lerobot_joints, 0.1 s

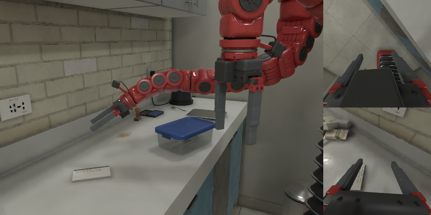R joints -19 20 23 6 47 -12 150, 875 -328 157, 85 -6 -52, -9 -100 -2, 80. L joints 57 35 -32 6 15 -40 20, 647 227 290, 0 0 -100, 10 -99 0, 80. Torso joints 795. Camera 934 641 463, -31 -92 -25, -95 32 -1
{"right_j1.pos": -19.0, "right_j2.pos": 20.3, "right_j3.pos": 23.0, "right_j4.pos": 5.7, "right_j5.pos": 46.8, "right_j6.pos": -12.4, "right_j7.pos": 150.3, "right_grip.pos": 100, "left_j1.pos": 56.7, "left_j2.pos": 34.9, "left_j3.pos": -31.8, "left_j4.pos": 6.0, "left_j5.pos": 15.3, "left_j6.pos": -39.8, "left_j7.pos": 19.6, "left_grip.pos": 100, "t1.pos": 795.0}

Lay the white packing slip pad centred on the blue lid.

{"right_j1.pos": -32.7, "right_j2.pos": 22.5, "right_j3.pos": 25.8, "right_j4.pos": 1.5, "right_j5.pos": 44.0, "right_j6.pos": -9.5, "right_j7.pos": 148.8, "right_grip.pos": 100, "left_j1.pos": 56.7, "left_j2.pos": 34.9, "left_j3.pos": -31.8, "left_j4.pos": 5.9, "left_j5.pos": 15.3, "left_j6.pos": -39.8, "left_j7.pos": 19.6, "left_grip.pos": 100, "t1.pos": 795.7}
